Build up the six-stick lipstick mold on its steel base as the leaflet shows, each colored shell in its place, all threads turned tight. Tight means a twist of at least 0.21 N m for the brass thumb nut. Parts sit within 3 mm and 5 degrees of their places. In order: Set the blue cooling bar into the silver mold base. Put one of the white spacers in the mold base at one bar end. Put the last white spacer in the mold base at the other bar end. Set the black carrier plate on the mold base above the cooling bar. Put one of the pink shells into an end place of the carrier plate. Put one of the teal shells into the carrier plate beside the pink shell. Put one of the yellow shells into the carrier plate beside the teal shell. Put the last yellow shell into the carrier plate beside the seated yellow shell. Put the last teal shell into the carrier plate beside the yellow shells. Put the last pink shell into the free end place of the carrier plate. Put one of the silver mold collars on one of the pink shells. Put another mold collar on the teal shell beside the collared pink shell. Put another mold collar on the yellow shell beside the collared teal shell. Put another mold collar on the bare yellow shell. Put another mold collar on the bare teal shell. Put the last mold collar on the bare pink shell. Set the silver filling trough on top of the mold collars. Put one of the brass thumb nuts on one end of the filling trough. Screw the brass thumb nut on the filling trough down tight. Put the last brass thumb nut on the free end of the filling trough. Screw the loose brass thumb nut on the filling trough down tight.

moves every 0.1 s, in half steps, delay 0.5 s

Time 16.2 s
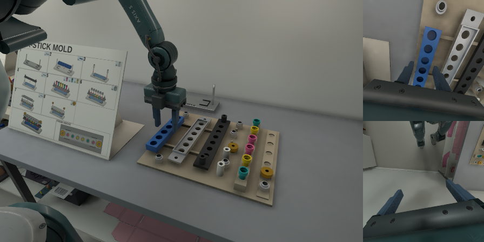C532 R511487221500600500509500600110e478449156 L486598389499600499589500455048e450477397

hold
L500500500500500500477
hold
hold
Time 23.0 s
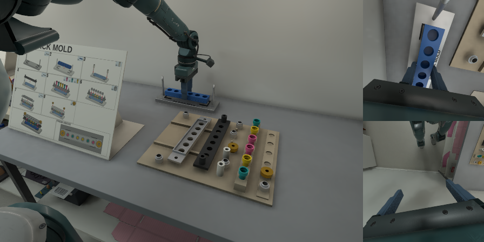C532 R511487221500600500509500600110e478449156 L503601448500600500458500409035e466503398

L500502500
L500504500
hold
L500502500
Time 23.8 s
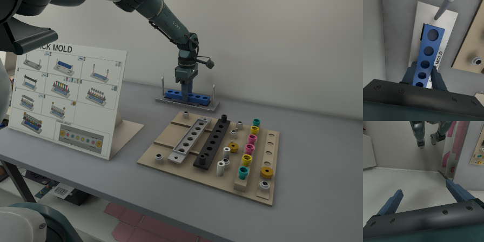C532 R511487221500600500509500600110e478449156 L504603448500600500459500409035e468505398

L500500500500500500510
L500500500500500500508
hold
hold
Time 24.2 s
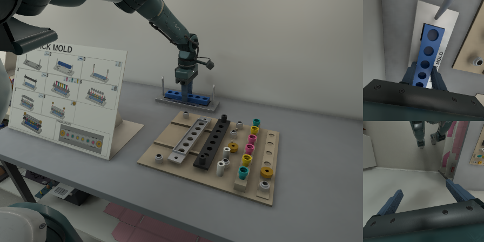C532 R511487221500600500509500600110e478449156 L504603448500600500459500409035e468505398

L499490498
L499470498
L505460484500504500500
L515466451500514500500
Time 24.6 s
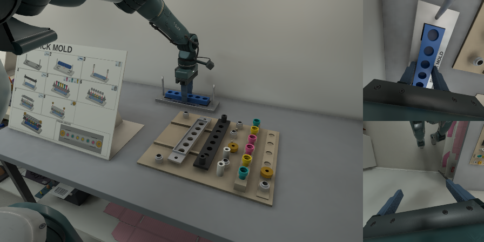C532 R511487221500600500509500600110e478449156 L504603448500600500459500409043e468505398

L524478422500524500500
L529486405500530500500
L529492401500530500500
L530496398500530500500
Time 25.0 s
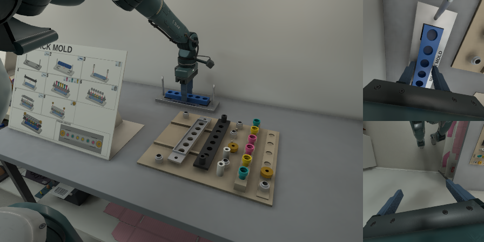C532 R512487221500600500509500600110e478449156 L504601448500600500458500409043e467503398

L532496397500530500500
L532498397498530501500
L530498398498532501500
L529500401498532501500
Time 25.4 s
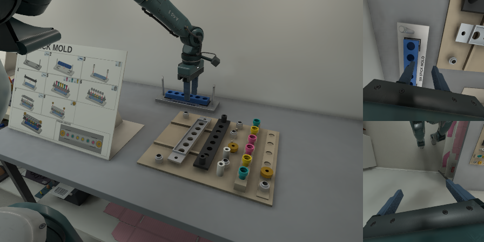C532 R511487221500600500509500600110e478449156 L508595434500600500446500416043e459494399

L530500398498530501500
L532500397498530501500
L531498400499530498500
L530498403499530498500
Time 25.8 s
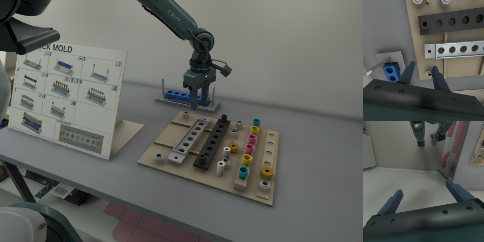C532 R511487221500600500509500600110e478449156 L514594413500600501429501430043e457491399

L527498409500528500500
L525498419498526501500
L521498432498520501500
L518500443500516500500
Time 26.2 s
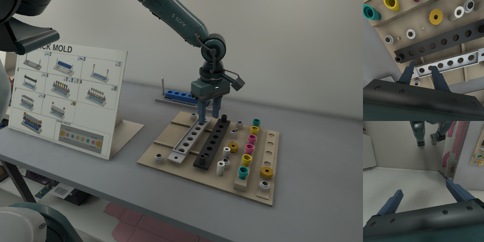C532 R511487221500600500509500600110e478449156 L520594390500600500413500450043e461494399

L513500457500512500500
L509500470500510500500
L507500483
hold
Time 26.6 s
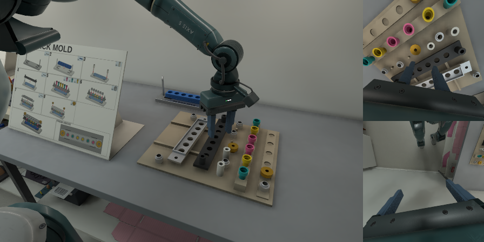C532 R511487221500600500509500600110e478449156 L525594373500600500406500466043e465499399

hold
hold
hold
hold
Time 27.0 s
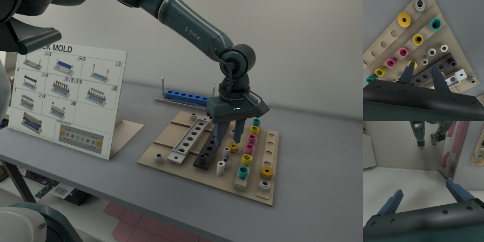C532 R511487221500600500509500600110e478449156 L528593363500600500403500476043e470503397

L499500498500500500482
hold
hold
hold
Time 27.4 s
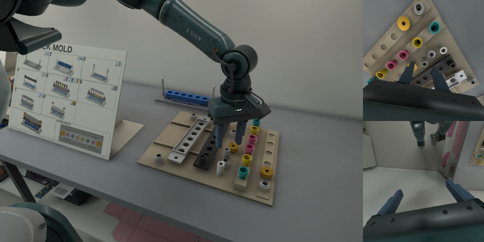C532 R511487221500600500509500600110e478449156 L528593363500600500403500476043e470504397

hold
hold
hold
hold
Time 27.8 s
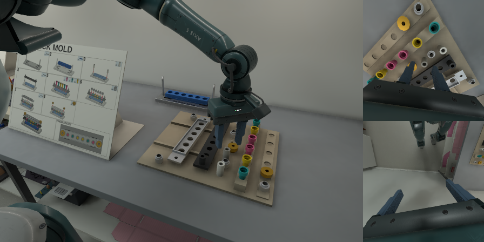C532 R511487221500600500509500600110e478449156 L528593363500600500403500476043e470504397

L498506501
L497518499
L497530499
L499534498
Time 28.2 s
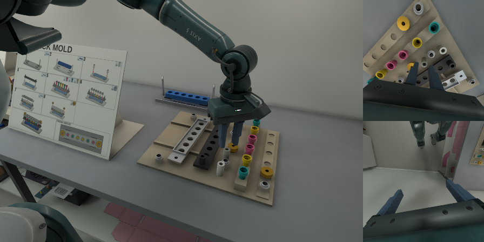C532 R511487221500600500509500600110e478449156 L528593363500600500403500476025e470504397

L500532500
L500524500
L498514501
L500506500
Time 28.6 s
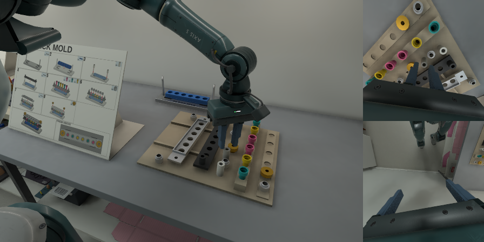C532 R511487221500600500509500600110e478449156 L527595363500600499403500476025e470504397

L500502500
hold
hold
L500500500500500500482
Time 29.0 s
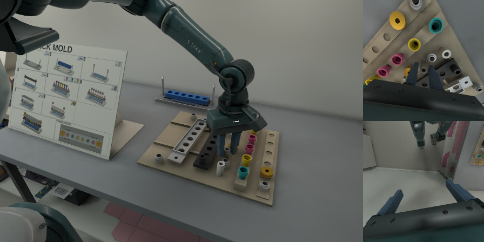C532 R511487221500600500509500600110e478449156 L527601363500600499403500476025e472507397

hold
hold
hold
hold
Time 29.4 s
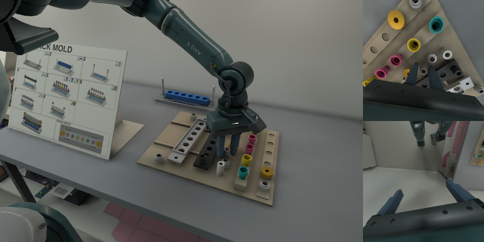C532 R511487221500600500509500600110e478449156 L527602363500600499403500476025e472508396

hold
hold
hold
L500492500
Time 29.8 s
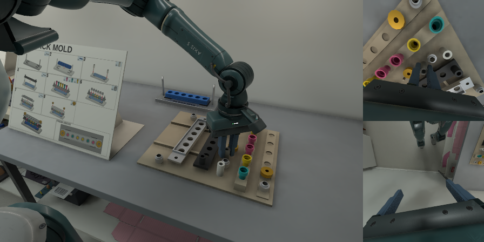C532 R511487221500600500509500600110e478449156 L527602363500600499403500476016e472508396

L500480500
L494470514500496500500
L485466540500490500500
L475466568500484500500
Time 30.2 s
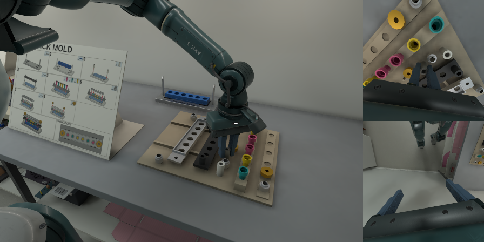C532 R511487221500600500509500600110e478449156 L527602363500600499403500476016e472508396

L468470585500478500500
L464474596500474500500
L463478597498474501500
L462478599500474500500
